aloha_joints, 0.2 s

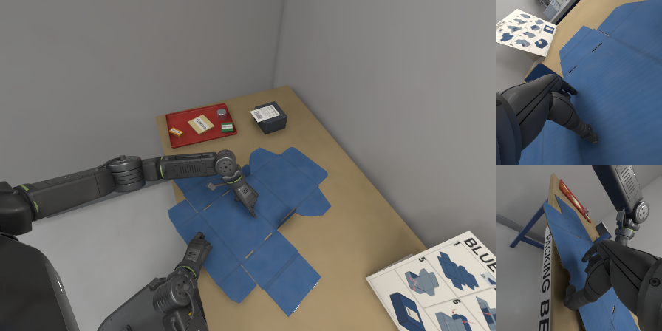R joints 28 37 -70 131 1 -65 41, 382 -9 834, 28 7 -96, 72 65 26, 33, tips 15 7 92, 13 70 92, 5 36 63, -8 34 56, -18 33 50. L joints 58 14 -58 58 82 -67 -55, 584 11 831, 1 0 -100, -9 100 0, 56, tips 10 8 104, 10 -85 105, 6 -37 55, -8 -35 49, -18 -34 44. Torso joints 708. Base. Camera 352 -241 1571, 40 42 -81, 75 -66 2
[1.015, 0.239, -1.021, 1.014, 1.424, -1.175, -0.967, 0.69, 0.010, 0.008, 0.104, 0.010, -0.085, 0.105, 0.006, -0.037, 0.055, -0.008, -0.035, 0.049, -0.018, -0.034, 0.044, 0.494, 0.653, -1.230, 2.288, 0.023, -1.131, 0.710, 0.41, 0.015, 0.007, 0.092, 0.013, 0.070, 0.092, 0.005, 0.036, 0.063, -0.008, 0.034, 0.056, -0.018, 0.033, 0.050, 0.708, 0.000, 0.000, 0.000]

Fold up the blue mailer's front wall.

[1.006, 0.228, -1.023, 0.979, 1.428, -1.170, -0.994, 0.50, 0.013, -0.001, 0.106, 0.013, -0.078, 0.107, 0.005, -0.037, 0.055, -0.008, -0.036, 0.048, -0.018, -0.034, 0.044, 0.482, 0.656, -1.228, 2.312, -0.070, -1.123, 0.707, 0.23, 0.008, 0.011, 0.090, 0.013, 0.070, 0.092, 0.005, 0.036, 0.063, -0.008, 0.034, 0.056, -0.018, 0.033, 0.050, 0.707, 0.000, 0.000, 0.000]
